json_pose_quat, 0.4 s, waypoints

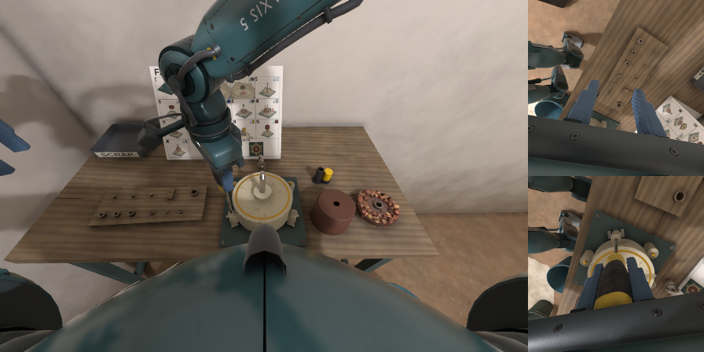R 346 84 193, -1 0 -100, 80 59 -1, 29. L 311 389 296, 0 0 -100, 94 34 0, 44. Base. Head 0 50. Camera 106 0 492, 64 0 -77, 0 -100 0
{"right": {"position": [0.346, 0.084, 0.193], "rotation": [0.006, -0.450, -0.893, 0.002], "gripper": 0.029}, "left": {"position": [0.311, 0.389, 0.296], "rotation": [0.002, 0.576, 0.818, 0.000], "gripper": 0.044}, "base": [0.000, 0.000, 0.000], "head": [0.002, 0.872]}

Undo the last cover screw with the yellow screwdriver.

{"right": {"position": [0.346, 0.084, 0.186], "rotation": [0.005, -0.416, -0.909, 0.003], "gripper": 0.000}}
